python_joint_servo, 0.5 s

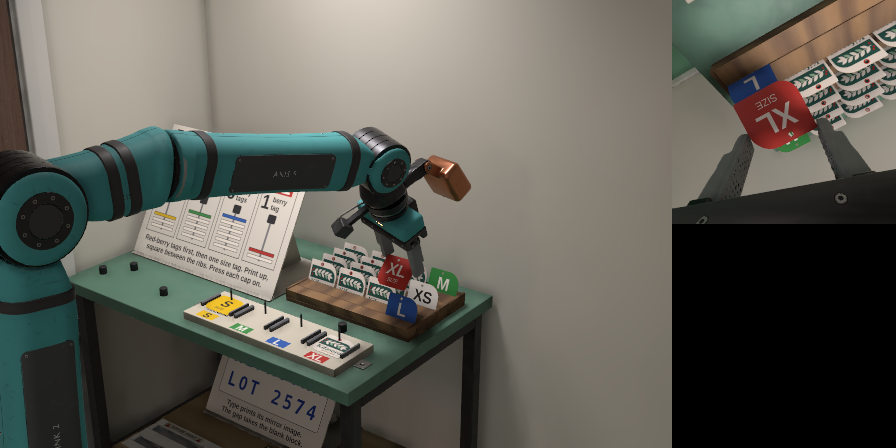R joints 2 -3 104 12 55 -4, 714 15 122, 41 16 -90, 1 98 18, 64. Camera -355 -1072 786, 60 71 -37, 76 -65 -2
arm.servo_j([0.035, -0.054, 1.817, 0.211, 0.963, -0.068])
arm.gripper.move(0.064)

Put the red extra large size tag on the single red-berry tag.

arm.servo_j([-0.001, -0.024, 1.814, 0.055, 1.478, 0.070])
arm.gripper.move(0.061)
